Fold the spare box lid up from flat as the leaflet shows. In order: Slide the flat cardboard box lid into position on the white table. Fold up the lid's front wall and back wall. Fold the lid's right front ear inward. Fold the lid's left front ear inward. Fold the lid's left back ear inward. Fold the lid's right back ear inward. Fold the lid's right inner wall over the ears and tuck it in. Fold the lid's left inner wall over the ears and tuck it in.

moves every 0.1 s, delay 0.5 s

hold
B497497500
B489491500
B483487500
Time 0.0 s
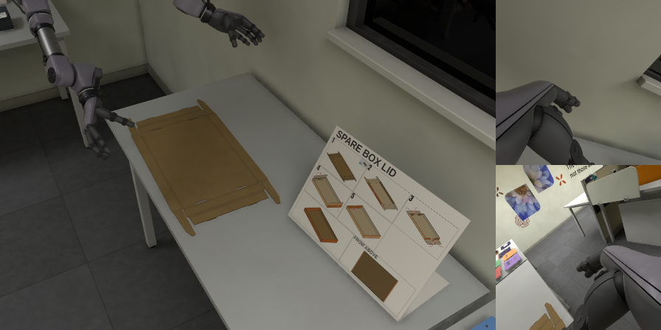C541 R410706517581551471457516411096t515488623i526605624m505606625r484606622l460602603e337634605 L499675604557552437433486427096t515512623i526395624m505394625r484394622l460398603e420633689

B485488500
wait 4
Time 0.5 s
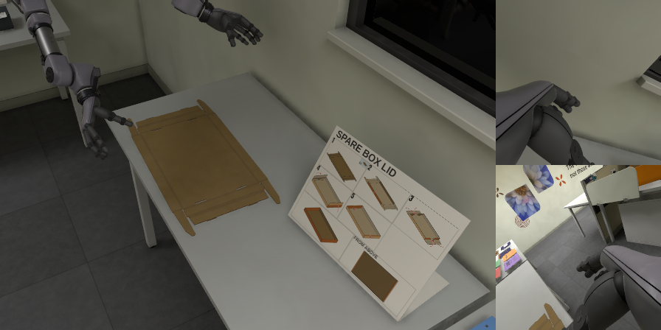C541 R407706518581551470457516411096t515488623i526605624m505606625r484606622l460602603e335634605 L496674605557552437433486427096t515512623i526395624m505394625r484394622l460398603e418633690

hold
hold
R496504500497499504500 L508492498498502493500
R490508500494497507500 L517484496497504487500
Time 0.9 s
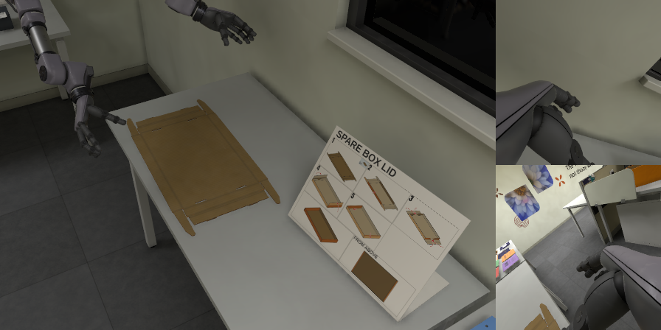C541 R403706520581551470458516411096t515488623i526605624m505606625r484606622l460602603e330634607 L492674607557552437433486427096t515512623i526395624m505394625r484394622l460398603e414633692

R487509499491496509500 L521479495496505483500
R485506496490496510500 L519478495496506483500
R484502493490496510500 L517477494496508482500
R482500491490496510500 L516476493497509482500
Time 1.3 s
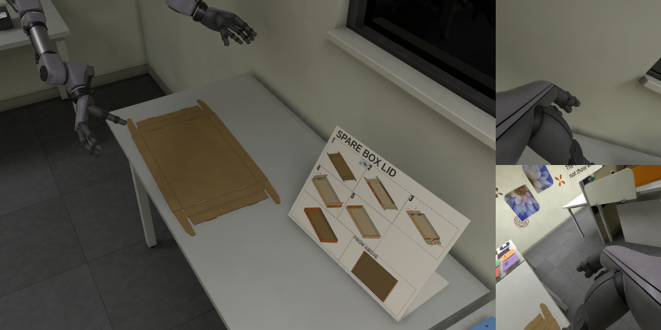C541 R403706520581551470458516411096t515488623i526605624m505606625r484606622l460602603e330634607 L493674607557552437433486427096t515512623i526395624m505394625r484394622l460398603e414633692

R481495489489496510500 L513476491497510482500
R483489487487495511500 L511477490498510483500
R485484485487495510500e502500505 L508479491499511484500
R487480484487495510500e503500506 L506480491500512484500
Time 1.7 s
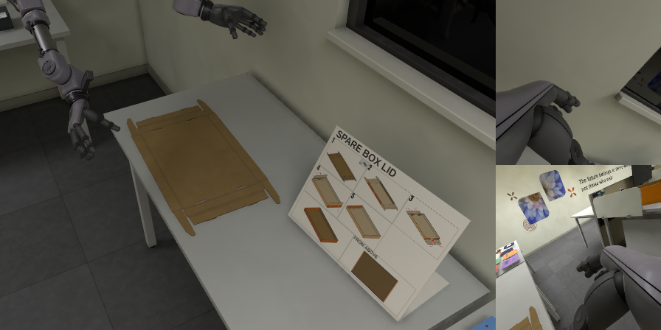C541 R397709519576557468462499408096t515488623i526605624m505606625r484606622l460602603e331634609 L501665604562534429425499434096t515512623i526395624m505394625r484394622l460398603e416633693

R490476486487494509500e503500506 L504481491501513485500
R493473487487494509500e504500506 L502484490502512487500
R497468488486493509500e504500506 L501485490503513487500
R502464489486493508500e504500505 L500487491504513487500
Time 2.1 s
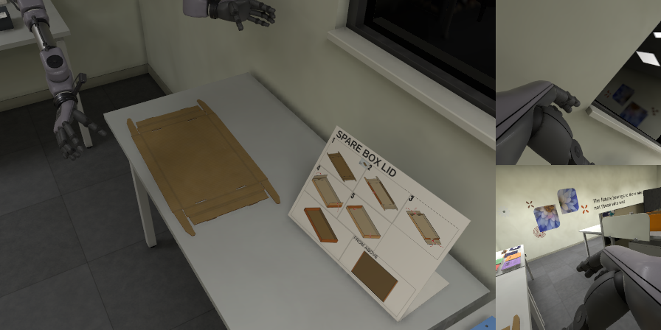C541 R390707514569562464470479407096t515488623i526605624m505606625r484606622l460602603e330635610 L506655600557517420418517445096t515512623i526395624m505394625r484394622l460398603e419633694

R507460492486491508500 L500489491505513487500
R512459496486491508500 L499490491507513488500
R517461501487490508500 L499492492508512489500
R519464505488489508500 L499493494509511489500
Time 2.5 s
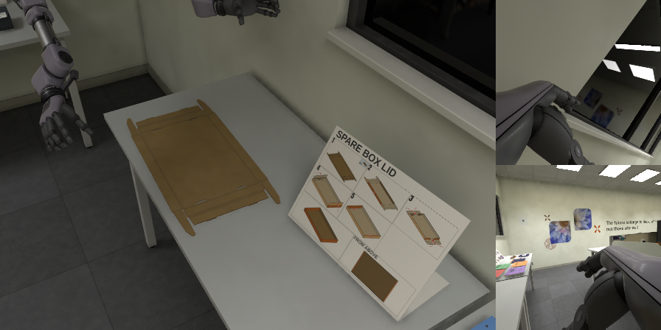C541 R386697508565564458483459410096t515488623i526605624m505606625r484606622l460602603e331635613 L507647596544509411415535462096t515512623i526395624m505394625r484394622l460398603e423632695

R521468509489489508500 L499495495509511489500
R524470512490488507500 L499496495510510489500
R525475515492488507500 L500496496510509490500
R523479516493489507500 L500495497510508490500
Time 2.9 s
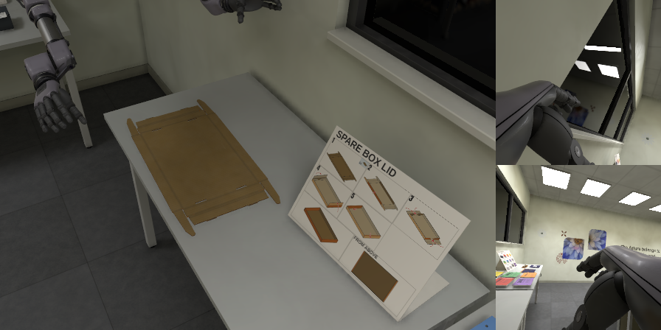C541 R389680505563563454500441419096t515488623i526605624m505606625r484606622l460602603e332635615 L506643592528511404417553482096t515512623i526395624m505394625r484394622l460398603e427632696

R521483517494490507500 L500495497509507490500
R520487519494490507500 L499495498509507489500
R518490519495490507500 L497494497509507489500
R517493520496490507500 L497494497508507489500
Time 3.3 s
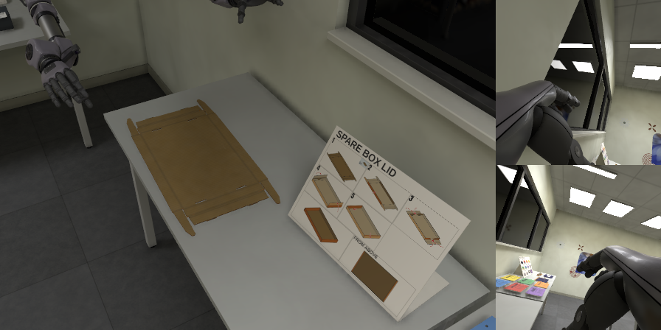C541 R398668509563564455519431430096t515488623i526605624m505606625r484606622l460602603e332635617 L505641589515521403425566503096t515512623i526395624m505394625r484394622l460398603e431631698

R516495520497490507500 L496495496508507489500
R515498520497490507500 L494496496508507489500
R514501521498490508500 L492497496508507489500
R513504522499490508500 L490499496508508489500
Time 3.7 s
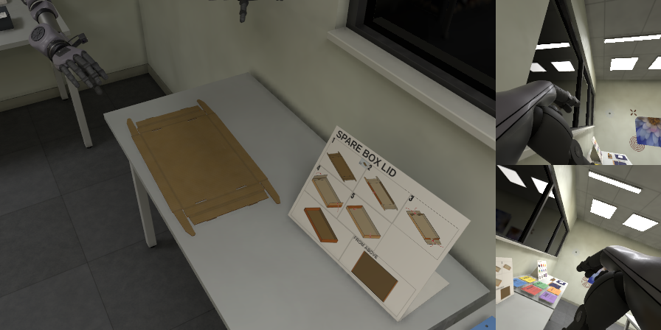C541 R407661516561567458536429440096t515488623i526605624m505606625r484606622l460602603e332635619 L505639588509533406437575520096t515512623i526395624m505394625r484394622l460398603e435631699

R510507522500490509500 L488501495508509489500
R509509523501490509500 L487503496508510490500
R506511522501491510500 L485505496509510491500
R504512521502492510500 L484507497510510491500
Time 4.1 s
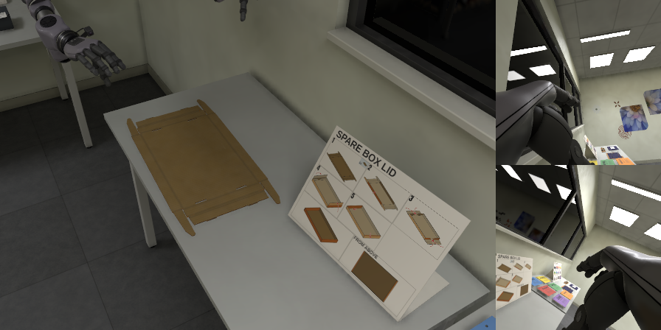C541 R413660525559571463551431449096t515488623i526605624m505606625r484606622l460602603e331635621 L503638587506543410452580535096t515512623i526395624m505394625r484394622l460398603e439629700

R502513520502492510500 L483511498510511491500
R500514519503492510500 L483514500510511492500
R498515519503493510500 L482517501511511493500
R495514517504494509500 L482520503512511494500
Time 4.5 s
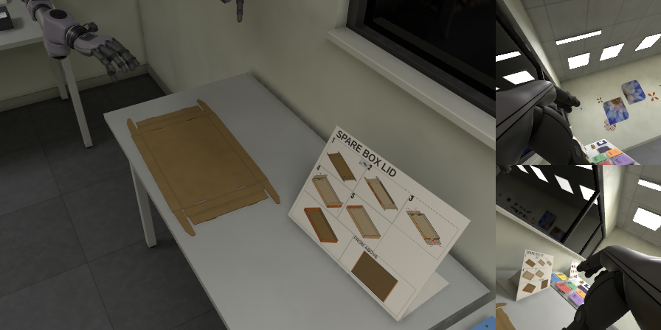C541 R417663535554579470566439456096t515488623i526605624m505606625r484606622l460602603e329635622 L497639585503553415469581549096t515512623i526395624m505394625r484394622l460398603e443628702

R494513517504494509500 L483523506514512494500
R494511516504494509500 L484525508514511495500
R493511515504495509500 L486526510514510496500
R492510514504495508500 L486528512515510496500
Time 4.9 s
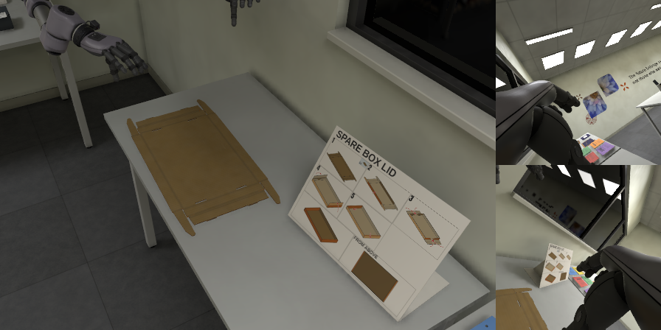C541 R418669543544587477578451462096t515488623i526605624m505606625r484606622l460602603e328635623 L490644585498565424487576564096t515512623i526395624m505394625r484394622l460398603e447627703

R492508514504495507500 L489528514516510497500
R492507514504495506500 L491529517517509497500
R492505512504496505500 L493527518516507497500
R493503511504496505500 L494527520516506497500
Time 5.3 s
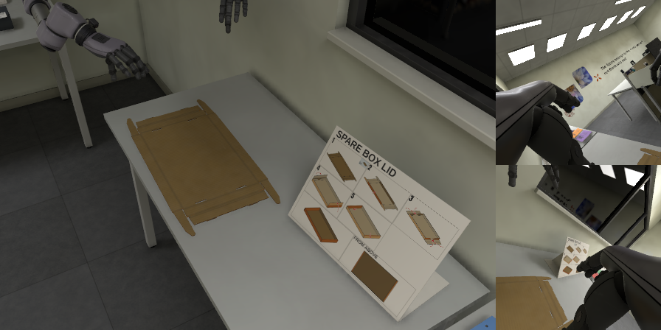C541 R415675550534593485587463467096t515488623i526605624m505606625r484606622l460602603e327635624 L483655587494578438504562578096t515512623i526395624m505394625r484394622l460398603e451625704

R494502511504495504500 L496526521516506498500
R494501511503495503500 L498525522516505498500
R495501508502497502500 L499517516511503499500
L500507507505501500500
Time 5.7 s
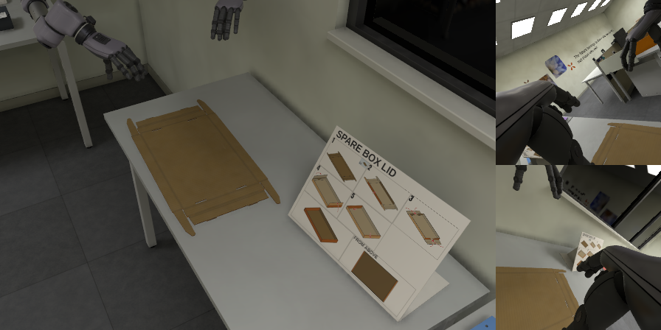C541 R411678556525596492592474471096t515488623i526605624m505606625r484606622l460602603e325635625 L478667594491591459517542589096t515512623i526395624m505394625r484394622l460398603e454623705

hold
hold
Lt500498500i500495498m500495499r500496499l499498499
Lt500485501i501491496m500483495r498483493l499493496
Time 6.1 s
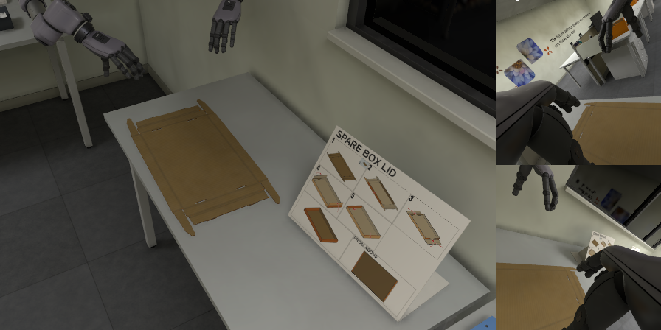C541 R408679561520598498595480476096t515488623i526605624m505606625r484606622l460602603e324635625 L477678604492598480525521595096t515512623i526395624m505394625r484394622l460398603e457622705

Lt499474502m500482494r498483492l499494496
Lt499460501i501493496m500483493r498483491l499495496
Lt501461496i501493496m500489495r499487492l499495496
Lt505459488i501493496m500492497l499495496
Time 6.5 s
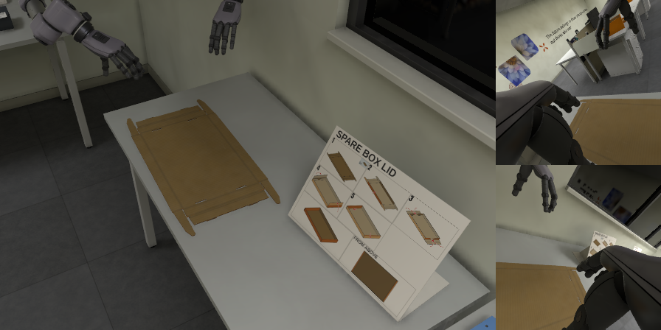C541 R408679562520598498595481476096t515488623i526605624m505606625r484606622l460602603e323635626 L477679605492598482525519595096t515512623i526394624m505394625r484393622l460398603e457622705

Lt507462483i501493496m500495498l499495496
Lt507467481i501493496m500495499l499495496
Lt505478485i501493496m500496499l499495496
Lt503488491i501493496m500496498l499495496
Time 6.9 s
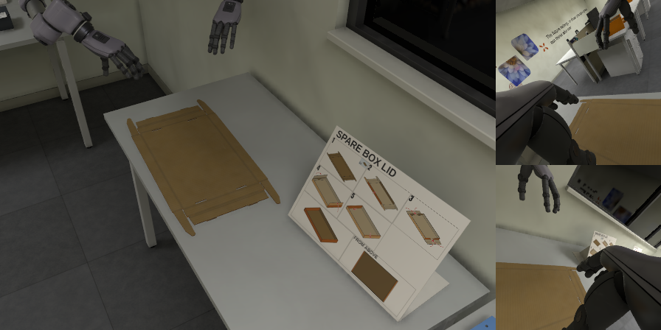C541 R408679562520598498595481476096t515488623i526605624m505606625r484606622l460602603e323635625 L477679605492598482525519595083t514478626i527388622m505372618r482373612l459393600e457622705

Li501493496m500497499l499495496
Li501493496m500498499
Rt500506501i501509496m500510498r499509497l499505497 Li501493495
Rt499517502m500518495r498517493l499506496 Li501494495
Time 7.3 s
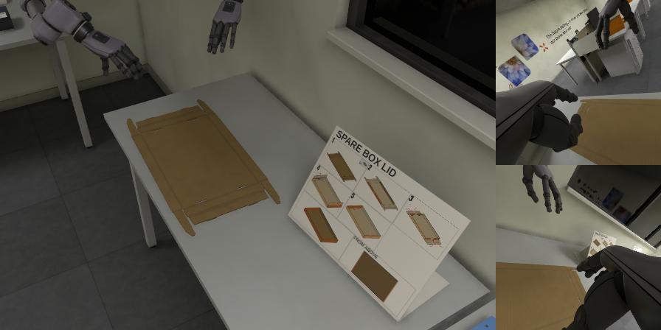C541 R408679562520598498595481476096t515488623i526605624m505606625r484606622l460602603e323635625 L477679605492598482525519595043t522432607i527384620m505364615r481367608l458389597e457622705

Rt499530503m500518494r498517492l499506496 Li501493495
Rt499540500i501507496m500515493r498516491l499505496
Rt503542493i501507496m500511495r499512493l499505496 Li501494495
Rt506542486i501507496m500508497l499505496
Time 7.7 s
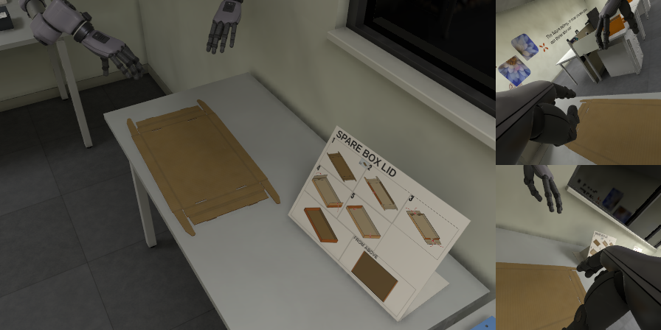C541 R408679562520598498595481476096t515488623i526606624m505607625r484607622l460602603e323635625 L477679605492598482525519595041t524424601i528376615m505361614r481367608l457385593e457622705

Rt507537482i501507496m500505498r500503498l499505496
Rt507530481i501507496m500505498l499505496
Ri501507496m500505498l499505496 Li500497497
Ri501507496l499504496
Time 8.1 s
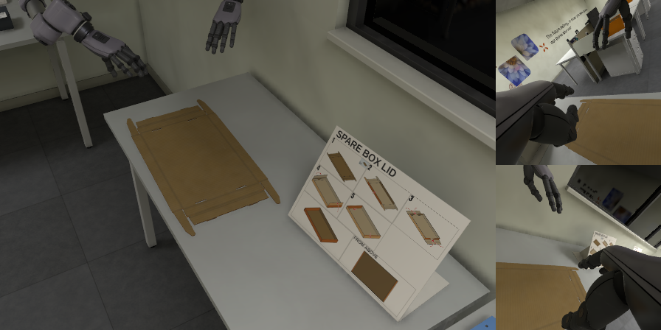C541 R408679562520598498595481476081t514525626i527613621m505629618r482629612l459608599e323635625 L477679605492598482525519595044t524424600i529370610m505361614r481367608l457385593e457622705

Ri501507496
Rt500501499i501507495
Ri501507495l499503497
Ri501507495
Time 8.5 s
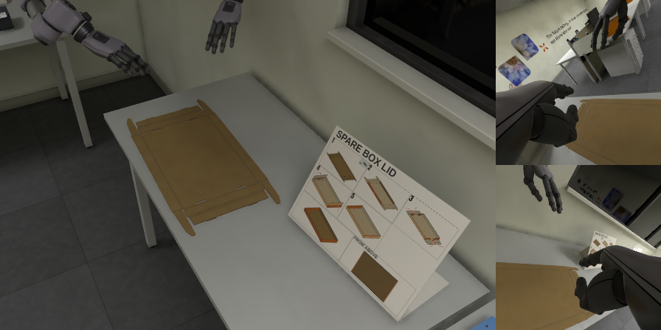C541 R408679562520598498595481476042t522570605i527617619m505637615r481633609l458613595e323635625 L477679605492598482525519595044t524424600i529370610m505361614r481367608l457385593e457622705

R500502500 L500502500
R500506500i501505496l500501499e500507499 L500507500e500507500
R500511500e500513499 L500512500e501512500
R500516500e500518499 L499516500e501517501
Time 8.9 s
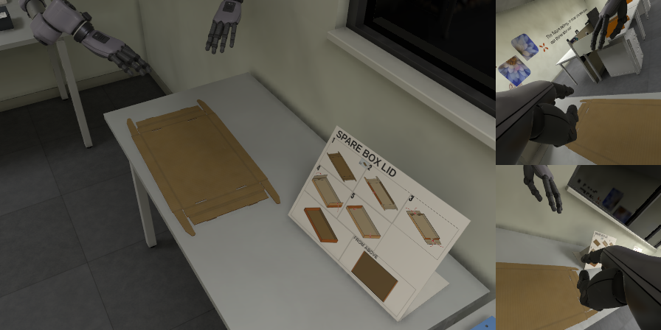C541 R408679562520598498595481476041t524576601i528624615m505640614r481634608l458614594e323635626 L477679605492598482525519595044t524424600i529370611m505361614r481367608l457385593e457622705

R500519500e500519499 L500519500e500519500
R500524500e500521499 L500524500e499522499
R500527500e500522499 L500526500e498523498
R500526500e500522499 L500525500e499523498
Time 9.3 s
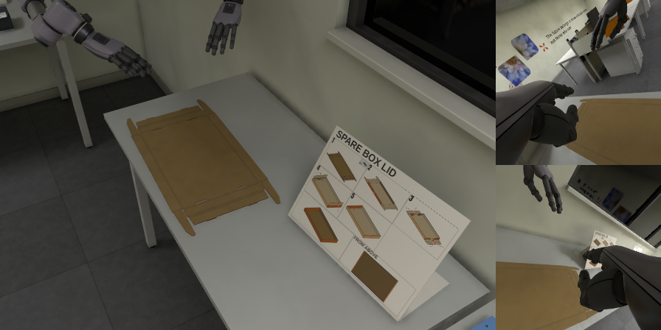C541 R408681561520598498595481476045t524576600i529632609m505640614r481634608l457616593e323635625 L477681605492598482525519595044t524424600i529370611m505361614r481367608l457385593e457623705

R500523500e500522499 L500523500e500523499
R500520500e500522500 L500521500e500522500
R500521500e500522500 L500521500e500522500
R500522500e500522499 L500522500e500522500
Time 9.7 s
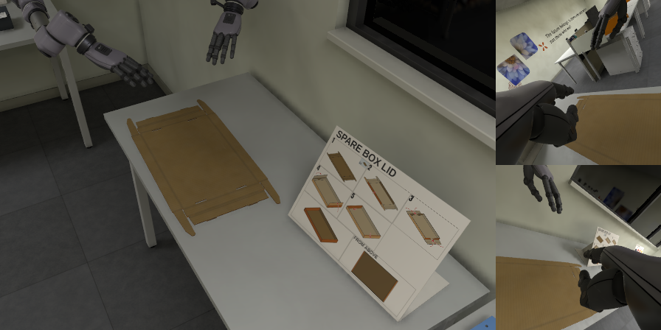C541 R408690562520598499595481476045t524576600i529633608m505640614r481634608l457616593e323643625 L477690605492598482525519595044t524424600i529370611m505361614r481367608l457385593e457631705

R500523500e500522499 L500523500e500523499
R500521500e500522499 L500522500e500522500
R500522500e500522499 L500521500e500522500
R500522500e500522499 L500521500e501522500
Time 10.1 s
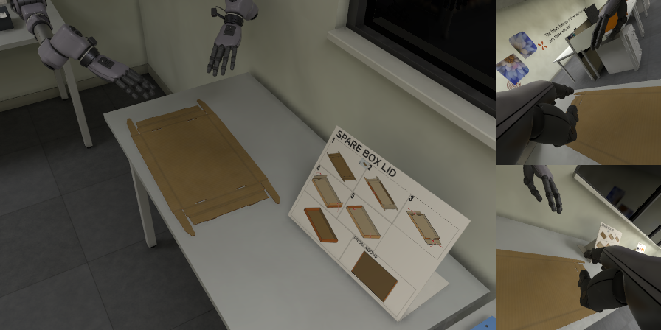C541 R408699561520598498595481476045t524576600i529633608m505640614r481634608l457616593e323652625 L477699605492598482525519595044t524424600i529370611m505361614r481367608l457385593e456640705

R500522500e500522499 L500522500e500522500
R500520500e500521500 L500521500e500521500
R500522500e500521500 L500522500e500521499
R500521500e500521500 L500521500e500521500
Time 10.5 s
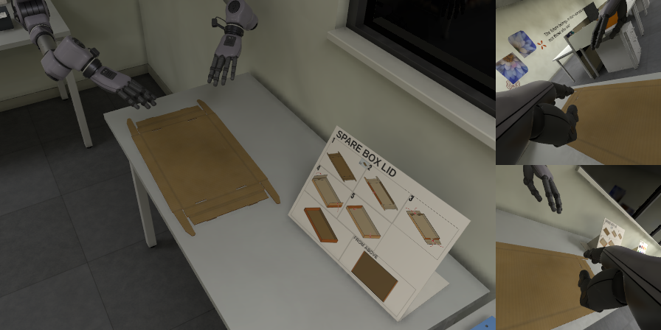C541 R408708561520598498595481476045t524576600i529633608m505640614r481634608l457616593e323661625 L477709605492598482525519595044t524424600i529370611m505361614r481367608l457385593e456649705

R500521500e500521499 L500521500e500521500
R500521500e500521499 L500521500e500521500
R500520500e500521500 L500520500e501521500
R500521500e500522500 L499521500e500522500
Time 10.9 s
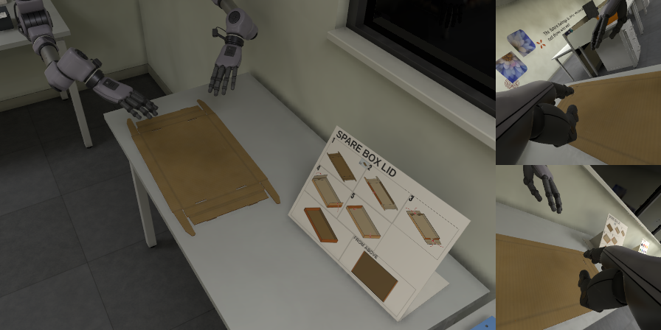C541 R408718561520598498595481476045t524576600i529633608m505640614r481634608l457616593e323670625 L477718605492598482525519595044t524424600i529370611m505361614r481367608l457385593e456658705

R500521501e500522500 L500521500e500522500
R500522501e500522500 L500522500e500522500
R500521500e500521499 L500521500e501521500
R500521500e500522499 L500521500e500521500
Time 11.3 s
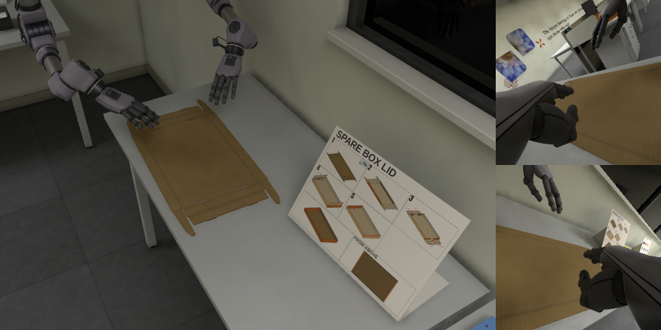C541 R408726561520598498595481476045t524576600i529633608m505640614r481634608l457616593e323679625 L477727605492598482525519595044t524424600i529370611m505361614r481367608l457385593e456667705

R500520500e500522499 L500520500e501521500
R500518500e500522499 L500517500e502520501
R500514500e500519499 L500514500e503517502
R500508500e500512499 L500509500e502511501
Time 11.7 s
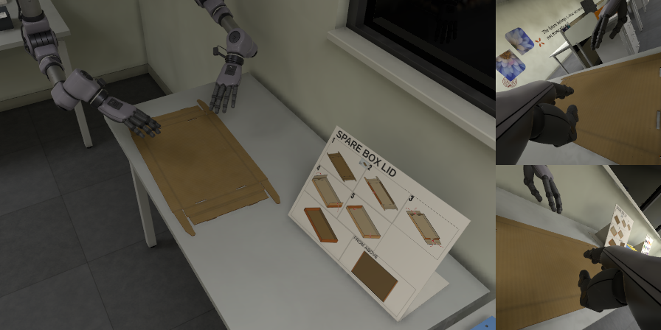C541 R408735562520598498595481476045t524576600i529633608m505640614r481634608l457616593e323688626 L477735605492598482525519595044t524424600i529370611m505361614r481367608l457385593e456676705

hold
R500501500
hold
hold
